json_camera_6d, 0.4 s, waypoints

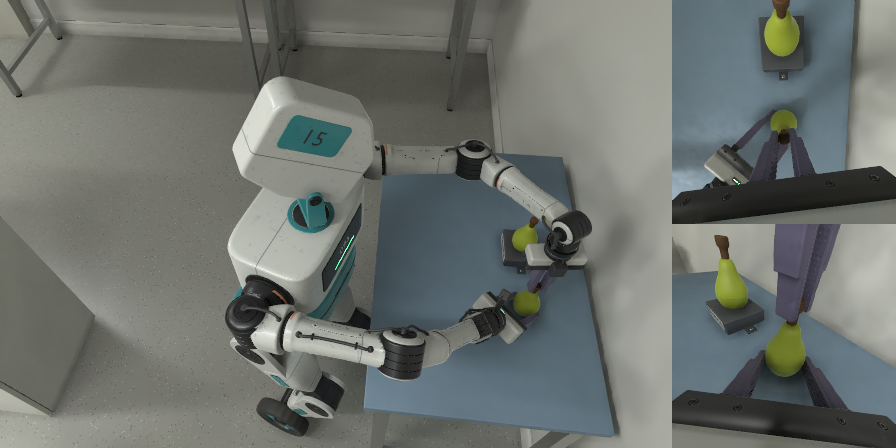R 509 224 1384, 69 -8 71, 57 66 -49, 66. L 514 159 1301, 3 58 81, 100 -1 -3, 19. Base. Camera 1294, -3 -58 -81
{"right": {"position": [0.509, 0.224, 1.384], "rotation": [0.434, -0.747, -0.503, 0.573, 0.660, -0.485], "gripper": 0.066}, "left": {"position": [0.514, 0.159, 1.301], "rotation": [0.009, -0.813, 0.583, 0.999, -0.012, -0.032], "gripper": 0.019}, "base": [0.000, 0.000, 0.000]}

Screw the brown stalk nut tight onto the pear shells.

{"right": {"position": [0.509, 0.224, 1.384], "rotation": [0.433, -0.748, -0.502, 0.573, 0.659, -0.487], "gripper": 0.056}, "left": {"position": [0.514, 0.159, 1.301], "rotation": [0.641, -0.636, 0.430, 0.767, 0.509, -0.391], "gripper": 0.000}, "base": [0.000, 0.000, 0.000]}
